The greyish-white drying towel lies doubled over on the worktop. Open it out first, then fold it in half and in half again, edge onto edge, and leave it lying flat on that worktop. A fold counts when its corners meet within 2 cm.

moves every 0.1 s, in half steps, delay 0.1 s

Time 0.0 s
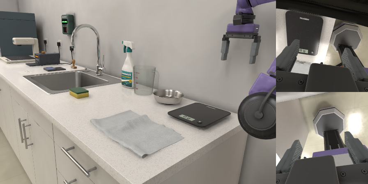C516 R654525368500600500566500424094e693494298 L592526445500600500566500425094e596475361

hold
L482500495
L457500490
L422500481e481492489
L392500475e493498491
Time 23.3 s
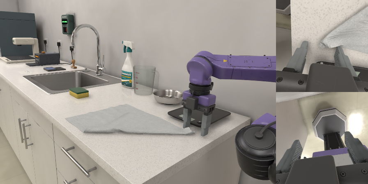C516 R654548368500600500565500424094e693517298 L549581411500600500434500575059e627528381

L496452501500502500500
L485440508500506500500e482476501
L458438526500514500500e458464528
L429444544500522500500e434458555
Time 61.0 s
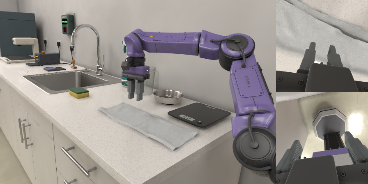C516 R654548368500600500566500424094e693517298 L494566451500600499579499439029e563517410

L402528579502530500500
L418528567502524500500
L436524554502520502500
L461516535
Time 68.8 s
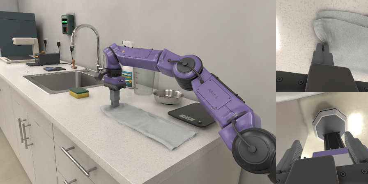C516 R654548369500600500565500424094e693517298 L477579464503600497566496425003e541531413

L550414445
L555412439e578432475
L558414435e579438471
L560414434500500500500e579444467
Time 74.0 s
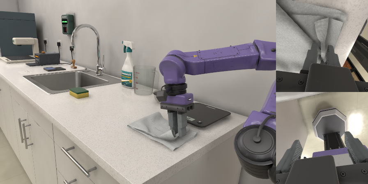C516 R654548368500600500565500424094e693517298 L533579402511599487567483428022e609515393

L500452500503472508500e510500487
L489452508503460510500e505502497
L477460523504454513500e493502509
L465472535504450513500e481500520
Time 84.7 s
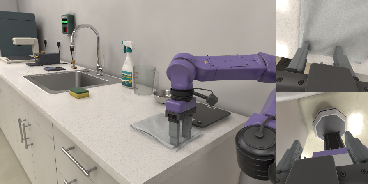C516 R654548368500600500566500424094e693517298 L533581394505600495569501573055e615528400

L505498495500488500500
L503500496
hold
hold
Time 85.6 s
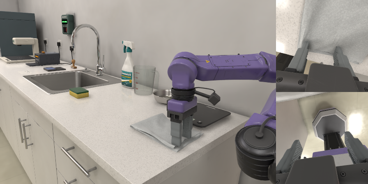C516 R654548368500600500565500424094e693517298 L534580393505600495564501577055e615527399

L491412521e493470479
L484400542504500503500e481460477
L477398565e468452481
L468402584504500503500e459450488
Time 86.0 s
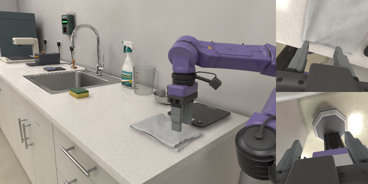C516 R654548368500600500565500424094e693517298 L533567396504600496564501577055e614524396

L464410598e448452495
L461418608504500503500e439454501
L457428615504500503500e432460507
L455436619e428464510
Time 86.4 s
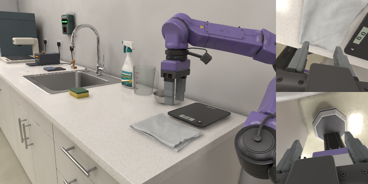C516 R654548368500600500566500424094e693517298 L527551412502600497564501577055e605514395

L454446623504500503500e421470515
L454454623504500503500e419476519
L459466615506500503500e424484522
L466478598e432492521
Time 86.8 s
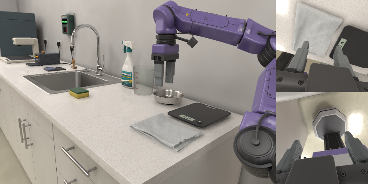C516 R654548368500600500566500424094e693517298 L521543430501600498564501577055e592510398

L476488567
hold
hold
hold
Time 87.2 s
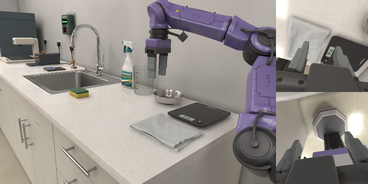C516 R654548369500600500565500424094e693517298 L517541440500600499564500577055e586510400

hold
hold
hold
hold
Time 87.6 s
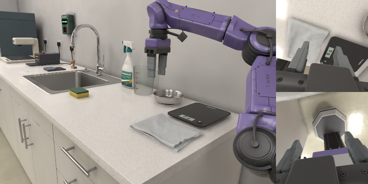C516 R654548368500600500565500424094e693517298 L517540441500600500564500577055e586510400

hold
hold
hold
hold
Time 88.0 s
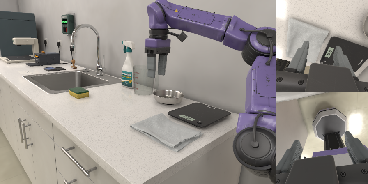C516 R654548368500600500565500424094e693517298 L517540441500600500564500577055e586510400

done
